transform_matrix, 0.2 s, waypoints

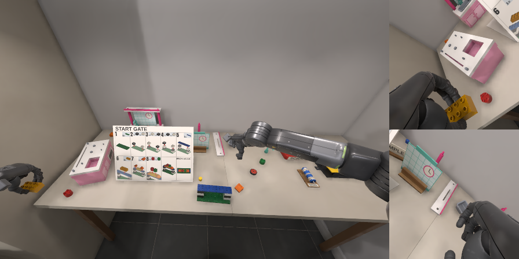R 558 -176 992, 0 -1 -100, 100 9 0, 26, tips 17 18 107, 16 75 108, 6 43 74, -10 40 66, -21 39 59. L 361 653 981, 0 18 -98, -100 2 0, 28, tips 16 -24 124, 24 -66 126, 7 -67 125, -10 -41 58, -22 -41 53. Base. Camera 79 7 1484, 80 3 -60, 3 -100 0
right matrix: -0.087 0.996 -0.001 0.558 0.996 0.087 -0.006 -0.176 -0.006 -0.002 -1.000 0.992; gripper: 0.026; thumb: 0.017 0.018 0.107; index: 0.016 0.075 0.108; middle: 0.006 0.043 0.074; ring: -0.010 0.040 0.066; little: -0.021 0.039 0.059
left matrix: -0.015 -1.000 0.005 0.361 -0.984 0.016 0.176 0.653 -0.176 -0.002 -0.984 0.981; gripper: 0.028; thumb: 0.016 -0.024 0.124; index: 0.024 -0.066 0.126; middle: 0.007 -0.067 0.125; ring: -0.010 -0.041 0.058; little: -0.022 -0.041 0.053
base: 0.000 0.000 0.000

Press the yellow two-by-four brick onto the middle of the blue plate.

right matrix: -0.087 0.996 -0.001 0.558 0.996 0.087 -0.006 -0.178 -0.005 -0.002 -1.000 0.992; gripper: 0.027; thumb: 0.016 0.018 0.107; ring: -0.010 0.041 0.066
left matrix: -0.015 -1.000 0.004 0.361 -0.984 0.016 0.178 0.652 -0.178 -0.002 -0.984 0.982; gripper: 0.013; thumb: 0.016 -0.031 0.123; index: 0.023 -0.063 0.125; middle: 0.006 -0.066 0.125; little: -0.021 -0.040 0.053
